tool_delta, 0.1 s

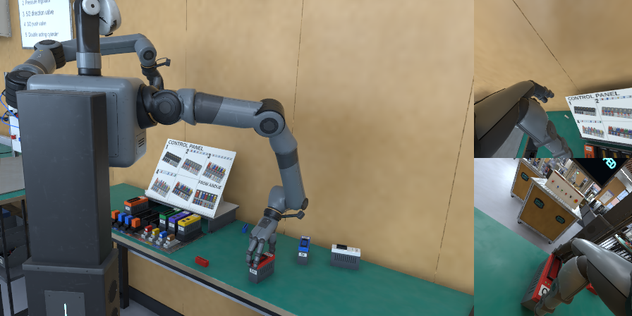R 116 623 1126, -2 100 -3, -66 -3 -75, 96, tips 16 -9 123, 29 104 124, 6 103 125, -13 40 63. L -343 143 1612, 0 100 0, -4 0 -100, 96, tips 17 13 122, 29 -106 123, 6 -107 125, -18 -107 121. Base. Camera 694, 1 24 97, 100 -4 0

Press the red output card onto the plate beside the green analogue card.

R500500500500500500485t503540503i498477504m500480500r500500498 L500500500 B500500500
